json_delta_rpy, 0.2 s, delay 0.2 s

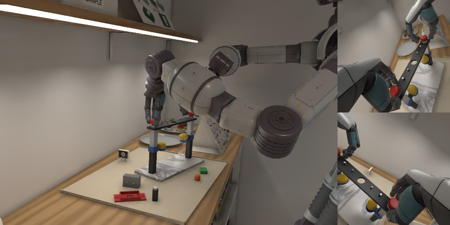R 619 77 1057, -1 0 -100, 99 -17 -1, 39, tips 21 29 153, 34 87 155, 9 88 154. L 709 322 1057, 0 1 -100, -59 81 1, 39, tips 21 -28 153, 34 -88 155, 9 -88 155. Base. Camera 303 1468 1327, 28 -94 -19, -95 -30 5

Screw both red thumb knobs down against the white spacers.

{"right": {"grip": 0.33}, "left": {"position": {"x": 0.6, "y": -0.4, "z": 1.7}, "rotation": {"roll": -0.2, "pitch": 0.1, "yaw": 21.8}}}
